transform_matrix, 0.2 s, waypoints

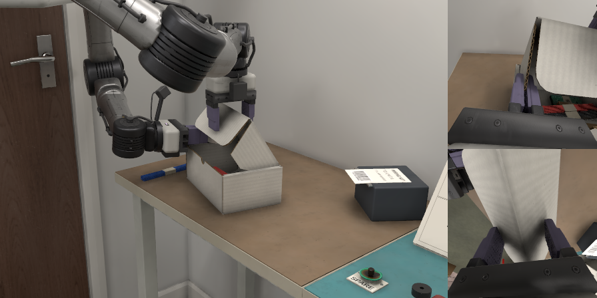R 393 35 166, 0 0 -100, 87 50 0, 67. L 317 119 110, 87 48 -7, 48 -88 -1, 2. Base. Camera 497 -1054 480, -10 94 -32, 99 11 0
right matrix: -0.498 0.867 0.003 0.393 0.867 0.498 -0.003 0.035 -0.004 0.001 -1.000 0.166; gripper: 0.067
left matrix: 0.069 0.482 0.873 0.317 0.027 -0.876 0.481 0.119 0.997 -0.009 -0.074 0.110; gripper: 0.002
base: 0.000 0.000 0.000

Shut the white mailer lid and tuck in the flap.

right matrix: -0.498 0.867 0.006 0.393 0.867 0.498 -0.002 0.036 -0.005 0.005 -1.000 0.166
left matrix: 0.069 0.481 0.874 0.317 0.034 -0.877 0.480 0.119 0.997 -0.003 -0.077 0.110; gripper: 0.013
